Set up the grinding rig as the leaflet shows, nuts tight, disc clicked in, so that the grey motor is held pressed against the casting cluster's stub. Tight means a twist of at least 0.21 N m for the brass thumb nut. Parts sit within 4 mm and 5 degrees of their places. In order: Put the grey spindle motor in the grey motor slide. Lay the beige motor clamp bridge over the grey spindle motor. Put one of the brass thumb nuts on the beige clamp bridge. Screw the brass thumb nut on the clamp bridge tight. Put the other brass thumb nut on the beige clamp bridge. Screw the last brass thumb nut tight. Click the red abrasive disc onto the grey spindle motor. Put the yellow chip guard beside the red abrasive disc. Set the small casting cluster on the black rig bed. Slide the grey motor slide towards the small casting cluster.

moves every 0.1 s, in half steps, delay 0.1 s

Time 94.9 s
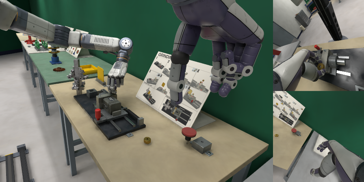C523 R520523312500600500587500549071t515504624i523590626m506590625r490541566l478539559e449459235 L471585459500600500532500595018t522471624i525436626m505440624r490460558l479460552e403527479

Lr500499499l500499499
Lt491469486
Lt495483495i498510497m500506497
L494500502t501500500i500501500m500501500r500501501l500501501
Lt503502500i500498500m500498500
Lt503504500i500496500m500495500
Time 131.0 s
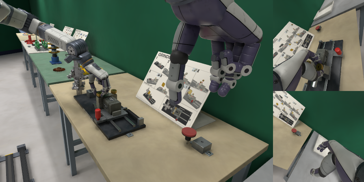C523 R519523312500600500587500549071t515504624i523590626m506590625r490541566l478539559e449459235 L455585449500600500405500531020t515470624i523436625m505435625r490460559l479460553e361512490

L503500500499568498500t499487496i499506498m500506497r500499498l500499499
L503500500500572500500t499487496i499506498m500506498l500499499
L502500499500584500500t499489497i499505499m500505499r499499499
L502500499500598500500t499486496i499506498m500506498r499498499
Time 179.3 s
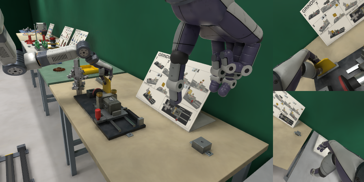C523 R519523312500600500587500549071t515504624i523590626m506590625r490541566l478539559e449459235 L456589497504600504417505444002t515463624i523446626m506446626r490458556l478459551e354557463

Lt500511500i500488500m500488500r500501502l500500503
Lt500507500i500490500m500490500r500502506l501501503
Lm500494500r500500505l501501506
Lr500501503
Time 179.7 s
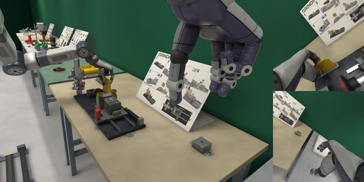C523 R519523312500600500587500549071t515504624i523590626m506590625r490541566l478539559e449459235 L456589497504600504417505444021t515472624i523435625m506435625r490459560l478460554e354557463

L500492500r500500502l500500504
L500480500r500500502
L500460500r500500502
L500440500r500500502l501500501
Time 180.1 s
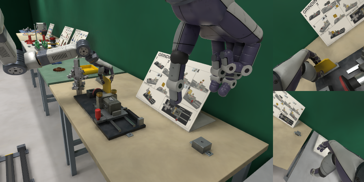C523 R519523312500600500587500549071t515504624i523590626m506590625r490541566l478539559e449459235 L456587497504600504417505444022t515472624i523434625m506435625r490459563l478461559e354556464

L496424501500504500500t500511500i500489500m500489500r500500502
L489414502500512500500r500500502
L476404505498522501500
L463390509497534503500
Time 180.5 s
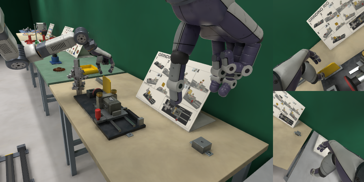C523 R519523312500600500587500549071t515504624i523590626m506590625r490541566l478539559e449459235 L454571498504600504414506449041t515481624i523425626m506425626r490459566l479461559e354551469

L445386511498544504500e469440535
L430392514498550504500e466452522
L414420517498548504500e464474505
L402454519497544503500
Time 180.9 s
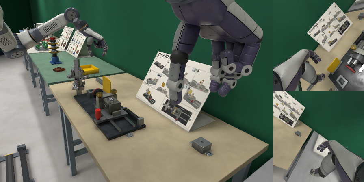C523 R519523312500600500587500549071t515504624i523590626m506590625r490541566l478539559e449459235 L442548500503600502403503478044t515483624i523423625m506424626r490459566l479461559e348540476

L398482520497538503500
L401496520497534503500
L412502518498528504500
L432504514498522504500
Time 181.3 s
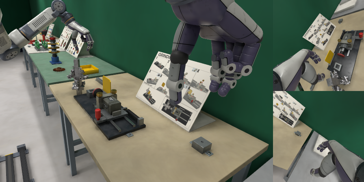C523 R519523312500600500587500549071t515504624i523590626m506590625r490541566l478539559e449459235 L422544504502600501400502504044t515483624i523423625m506424626r490459566l479461559e341541472

L457514508500514503500
L476532505498508501500
L490540504498504501500
L496536501
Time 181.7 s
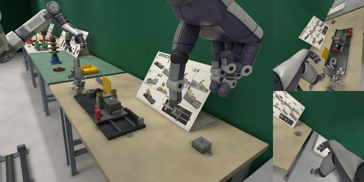C523 R519523312500600500587500549071t515504624i523590626m506590625r490541566l478539559e449459235 L413548505501600500401501514044t515483624i523423625m506424626r490459566l479461559e338543468

L500522500
L500510500
hold
hold
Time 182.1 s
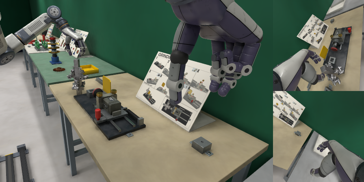C523 R519523312500600500587500549071t515504624i523590626m506590625r490541566l478539559e449459235 L413552505501600500401501514044t515483624i523423625m506424626r490459566l479461559e337545467

hold
L501512502t500496500i500502500m500502500
L500526503501498502500t501489499i500505500m500506499r500500498l500500498
L500544503t500495500i500503500m500503500r500501500l500501500
L498554501t501490498i500506499m500506498r500500498l500500498
